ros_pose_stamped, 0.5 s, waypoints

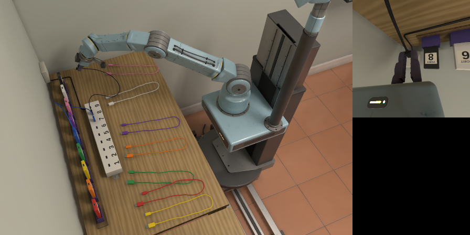R 716 -413 103, 45 -25 -86, 22 96 -16, 11. Base. Camera 727 872 1303, -23 -55 -80, -93 38 0
pose: {position: {x: 0.7160, y: -0.4132, z: 0.1031}, orientation: {x: 0.088, y: 0.960, z: -0.105, w: 0.245}}
gripper: {position: 0.0106}
base: {forward: 0.0000, left: 0.0000, turn_left: 0.000}

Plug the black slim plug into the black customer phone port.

pose: {position: {x: 0.7097, y: -0.4128, z: 0.1691}, orientation: {x: -0.109, y: 0.899, z: -0.361, w: 0.224}}
gripper: {position: 0.0000}
base: {forward: 0.0000, left: -0.0004, turn_left: 0.000}
